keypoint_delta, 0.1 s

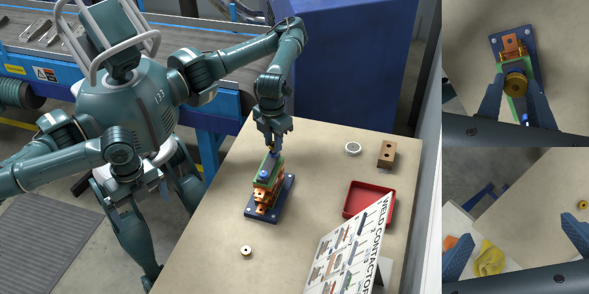R -270 799 644, 0 100 0, 80 0 60, 110. L 51 893 923, 0 100 0, 63 0 -78, 28. Base. Camera 1076, -8 69 72, 99 11 0

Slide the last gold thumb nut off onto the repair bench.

R500500500 L509504512482500522517500479 B500500500
